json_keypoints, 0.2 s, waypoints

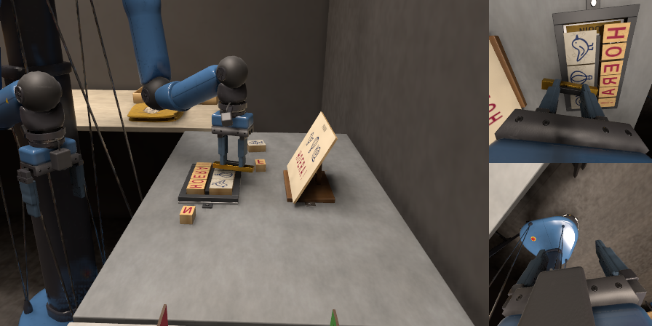R 255 -240 62, 0 0 -100, 0 -100 0, 94. L 437 140 67, 0 1 -100, -97 -24 0, 39. Base. Camera 984 -697 439, -49 80 -35, 85 52 1
{"right": {"points": [255.0, -239.8, 182.3, 254.9, -183.0, 62.2, 255.0, -297.0, 62.4]}, "left": {"points": [437.4, 139.7, 187.3, 408.4, 133.4, 67.3, 465.9, 147.6, 67.3]}, "base": [0.0, 0.0, 0.000]}

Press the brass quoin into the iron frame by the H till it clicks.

{"right": {"points": [255.0, -240.2, 182.4, 254.9, -183.3, 62.4, 255.0, -297.3, 62.5]}, "left": {"points": [447.6, 30.0, 185.8, 426.5, 19.8, 65.7, 468.5, 41.4, 65.8]}, "base": [0.3, -0.7, -0.001]}
